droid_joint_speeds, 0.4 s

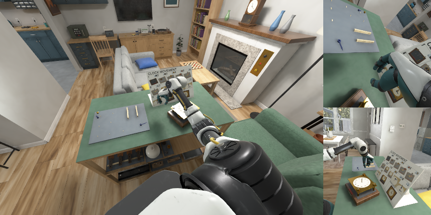R joints 27 35 84 51 -80 -30, 537 -408 133, -1 -1 -100, 88 47 -1, 24, tips 15 27 124, 24 67 125, 6 67 125, -10 40 66, -21 39 60. Torso joints 444. Base. Head -35 46. Camera 57 -53 698, 57 -40 -72, -58 -81 0

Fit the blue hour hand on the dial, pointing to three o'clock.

[0.18, -0.05, -0.24, 0.14, -0.17, -0.48, 0.75, 0.000, 0.000, 0.000, 0.000, 0.000, 0.000, 0.000, 0.000, 0.000, 0.000, 0.000, 0.000, 0.000, 0.000, 0.000, 0.000, 0.000, 0.000, 0.000, 0.00, 0.00]
